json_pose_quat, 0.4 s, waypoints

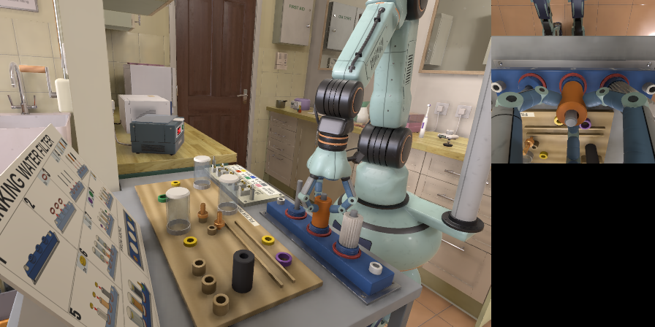R 267 75 95, -3 -2 -100, 52 86 -4, 32, tips 0 -26 131, 20 12 132, -19 12 132. Base. Camera 719 475 382, -49 -82 -31, -87 50 6
{"arm": {"position": [0.267, 0.075, 0.095], "rotation": [0.013, -0.268, -0.963, 0.015], "gripper": 0.032, "thumb": [0.000, -0.026, 0.131], "index": [0.020, 0.012, 0.132], "middle": [-0.019, 0.012, 0.132]}, "base": [0.000, 0.000, 0.000]}

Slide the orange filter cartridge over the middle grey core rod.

{"arm": {"rotation": [0.012, -0.268, -0.963, 0.015], "gripper": 0.031, "thumb": [0.000, -0.027, 0.132], "index": [0.021, 0.012, 0.132], "middle": [-0.020, 0.012, 0.132]}}
